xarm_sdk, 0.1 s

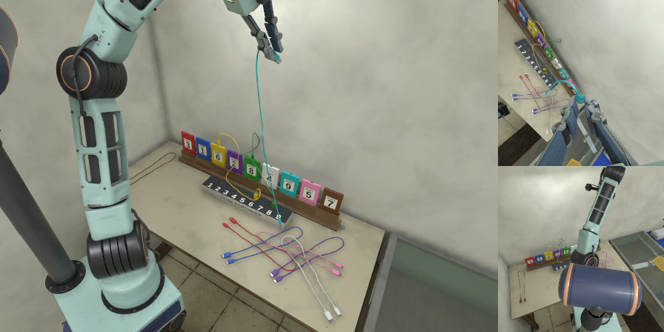R 476 -19 664, 53 -4 -85, 85 -9 53, 15. Base. Camera -60 -457 865, 57 53 -62, 70 -72 3
arm.set_servo_cartesian([475.9, -18.6, 664.4, 148.3, -0.9, 84.5])
arm.set_gripper_position(91)
base.move(0.0, 0.0, 0.0)

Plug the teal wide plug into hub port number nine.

arm.set_servo_cartesian([461.2, 32.7, 658.4, 151.0, -6.8, 81.3])
arm.set_gripper_position(0)
